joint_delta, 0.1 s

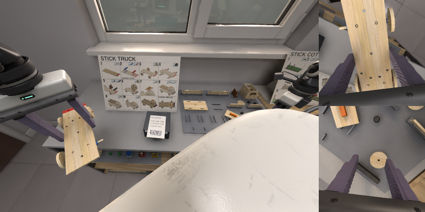R joints 22 132 -84 100 -40 44 -50, 103 -646 64, 0 5 -100, -5 -100 -5, 56. L joints 119 26 -103 104 -64 84 73, 400 78 216, -1 -1 -100, 1 100 -1, 72. Torso joints 268. Base. Head -33 49. Camera 135 -43 499, 55 -36 -75, -55 -84 0

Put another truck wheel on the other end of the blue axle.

R493482480489492461515500 L500499500499500501500490 B500500500
